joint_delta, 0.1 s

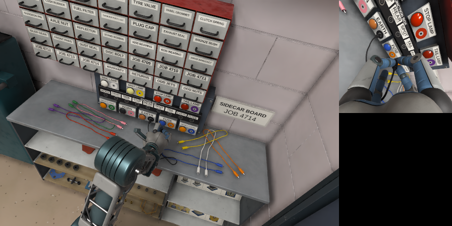R joints 22 -10 23 131 -18 -40 56, 747 -92 848, 93 4 -37, 15 -95 27, 6, tips 0 -13 156, 20 0 158, 0 13 157, -44 0 165. Torso joints 441. Base. Camera 87 -231 1644, 70 12 -70, 31 -94 14

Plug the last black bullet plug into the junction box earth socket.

R497494575454558402413494t500528482i500500499m500458463r500500500 B500500500
